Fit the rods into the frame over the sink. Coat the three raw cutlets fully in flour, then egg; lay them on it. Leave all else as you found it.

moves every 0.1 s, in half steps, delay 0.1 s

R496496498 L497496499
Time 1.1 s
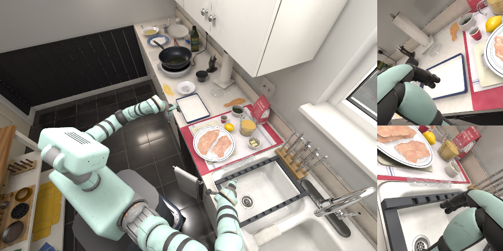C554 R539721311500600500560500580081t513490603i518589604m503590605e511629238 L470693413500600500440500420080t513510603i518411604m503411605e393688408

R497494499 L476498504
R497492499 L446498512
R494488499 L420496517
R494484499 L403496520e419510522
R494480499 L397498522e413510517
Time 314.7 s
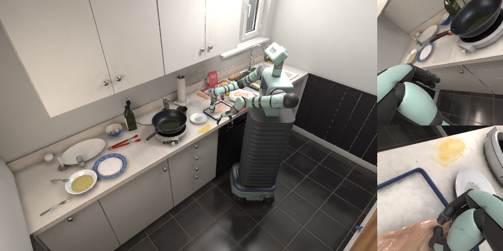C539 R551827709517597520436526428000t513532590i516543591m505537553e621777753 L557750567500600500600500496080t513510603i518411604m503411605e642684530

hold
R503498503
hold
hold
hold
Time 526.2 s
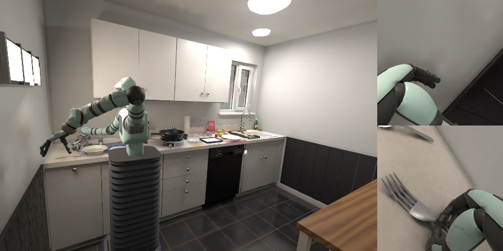C510 R235649671500600500437500423000t515529591i516545591m505537562e318595676 L345578457500600500590500544080t513510603i518411604m503411605e434505469

Rt500504498i500497498m500500497
R503498501
Rm500500497
Ri500498500m500500497
hold
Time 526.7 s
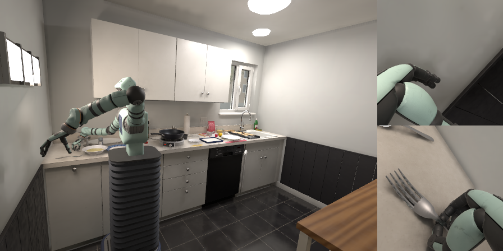C510 R236649671500600500437500423000t515532589i516542590m505537559e318595676 L345578457500600500590500544080t513510603i518411604m503411605e434505469

R502498499m500500497
Rt500502499i500498499
Ri500498499m500500498
Rt500503499m500501498
R503498501
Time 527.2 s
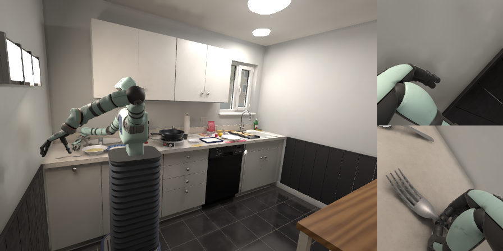C510 R236649671500600500437500423000t515532589i516542590m505537556e318595676 L345578457500600500590500544080t513510603i518411604m503411605e434505469

hold
hold
R503492501
R503486501
R501480502
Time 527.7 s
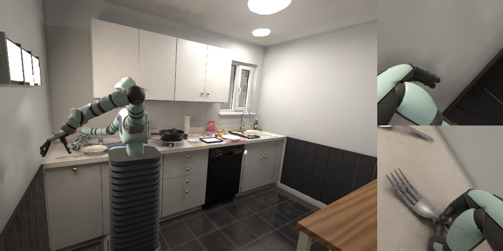C510 R236649671500600500437500423000t514533589i516542590m505538554e318595676 L345578457500600500590500544080t513510603i518411604m503411605e434505469

R503480501
R502480499500502500500
R502482499
R502488499
R502492499
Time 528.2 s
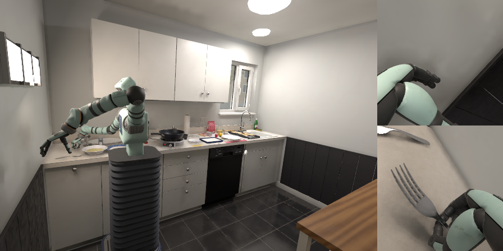C510 R236645671500600500436500423000t514533589i516542590m505538554e319594678 L345578457500600500590500544080t513510603i518411604m503411605e434505469

hold
hold
R503486501
R504478500500498500500
R509476500500496500500
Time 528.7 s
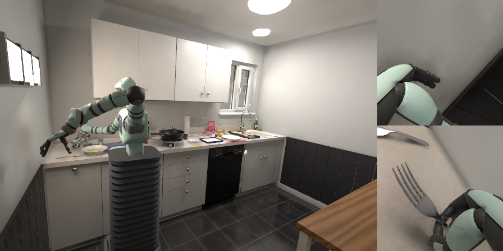C510 R235643671500600500436500423000t514533589i516542590m505538554e319594679 L345578457500600500590500544080t513510603i518411604m503411605e434505469

R513478500500496500500
R521484501500492500500t500501500i500499500m500499501
R525490501500488500500m500499502
R527494501500486500500
R529496500500486500500m500500502
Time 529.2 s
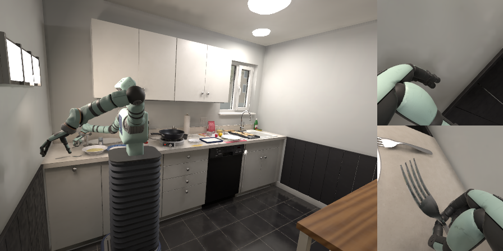C510 R239639671500600500441500419000t514533590i516542591m505537555e322593682 L345578457500600500590500544080t513510603i518411604m503411605e434505469

R529498501500488500500i500498499
R529496501498488501500
R529496500498486501500
R529496500499486498500
R527496501499488498500
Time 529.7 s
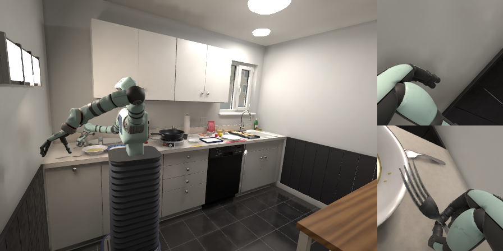C510 R247639672499600500452500412000t514532590i516542591m505537557e327594685 L345578457500600500590500544080t513510603i518411604m503411605e434505469

R524498500500488500500
R515496499
R509496500
R504496500500498500500
hold
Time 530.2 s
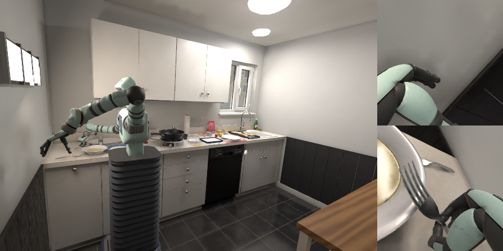C510 R252639672500600500459500409000t514532590i516542591m506537557e330594687 L345578457500600500590500544080t513510603i518411604m503411605e434505469

hold
R502500499
R504504498
R504504498
R504504498
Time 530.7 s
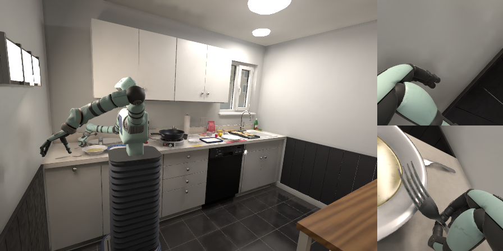C510 R252640671500600500460500408000t514532590i516542591m506537557e330594687 L345578457500600500590500544080t513510603i518411604m503411605e434505469

R504504498502502499500
R502504499
R502504499500500500500
R504502498t501502499
Rt501503499i501497499
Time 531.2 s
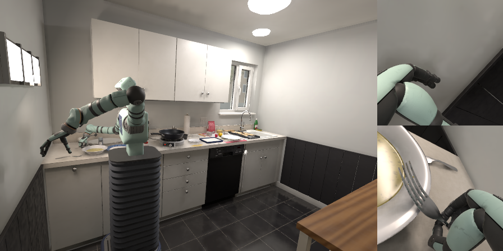C510 R252642671500600500459501409000t514532590i516542591m506537557e330595686 L345578457500600500590500544080t513510603i518411604m503411605e434505469

R503498501m500500499
Rm500500498
R502496499t500502499i500498499
Rm499500500
Rm500500501
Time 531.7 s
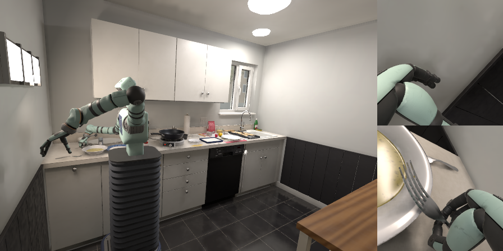C510 R252643671500600500459500409000t515533590i517541591m506537555e331596686 L345578457500600500590500544080t513510603i518411604m503411605e434505469

R503494501m500500502
R503492501
R502492499i500499499
R502492499
hold
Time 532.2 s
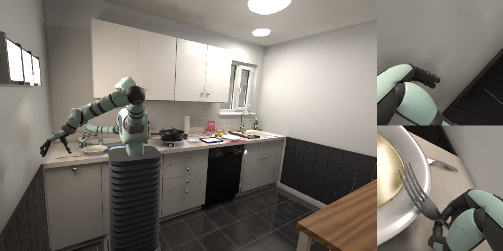C510 R252642671500600500459500409000t514533590i516542591m505537557e331595686 L345578457500600500590500544080t513510603i518411604m503411605e434505469

hold
hold
Rt501500500i500501500
Rt499492502i499510501m500500502
Rt498482502i497522501m500501503
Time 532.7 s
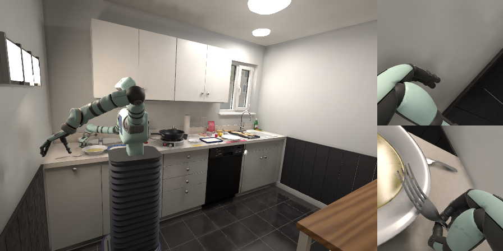C510 R252642671500600500459500409000t515533590i516542591m505537557e331595686 L345578457500600500590500544080t513510603i518411604m503411605e434505469

Rt498479501i497524500m500501503
Rt498484499i498519499m500500504
Rt499491499i499509499m500499503
Rt500496499
hold
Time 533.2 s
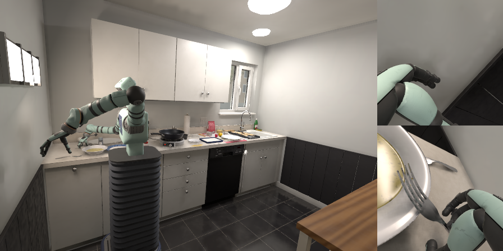C510 R252642671500600500459500409028t512511591i513568591m505537562e331595686 L345578457500600500590500544080t513510603i518411604m503411605e434505469

hold
hold
hold
hold
hold
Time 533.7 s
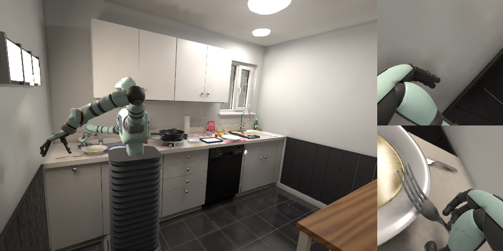C510 R252642671500600500459500409030t513510591i513569591m505537562e331595686 L345578457500600500590500544080t513510603i518411604m503411605e434505469

hold
R502494499
hold
hold
hold
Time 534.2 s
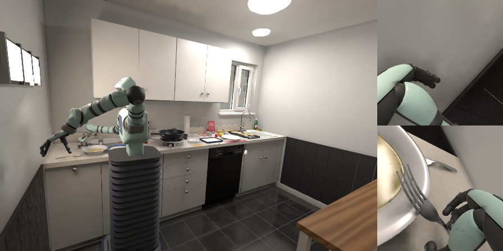C510 R252641671500600500459500409030t513510591i513569591m505537562e331595686 L345578457500600500590500544080t513510603i518411604m503411605e434505469

R501494502
hold
R502496499
hold
R502496499
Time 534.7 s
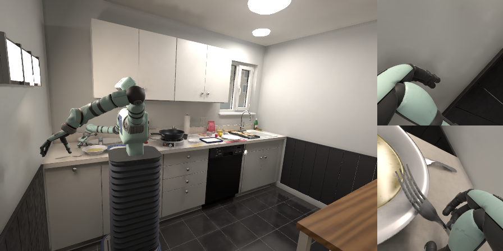C510 R252641671500600500459500409030t513510591i513569591m505537562e331595687 L345578457500600500590500544080t513510603i518411604m503411605e434505469

hold
hold
R503482501
R503470501
R502466499
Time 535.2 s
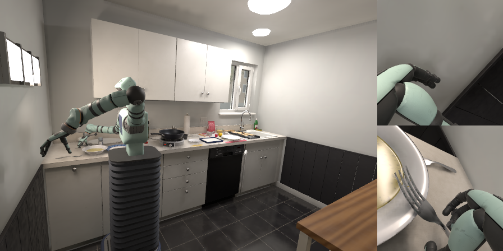C510 R252640671500600500459500409030t513510591i513569591m505537562e331594687 L345578457500600500590500544080t513510603i518411604m503411605e434505469

R502464499
R503458501
R504448500
R508436498500502500500
R513426500500506500500
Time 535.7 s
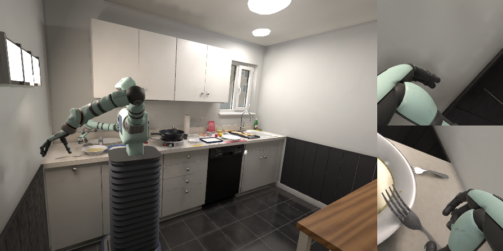C510 R252629671500600501459501409030t513510591i513569591m505537562e331589691 L345578457500600500590500544080t513510603i518411604m503411605e434505469

R529420501498514501500
R540420501498520501500
R538436500498518501500e540476528
R529456500497514499500e528486518
R515476499499508498500e515494508
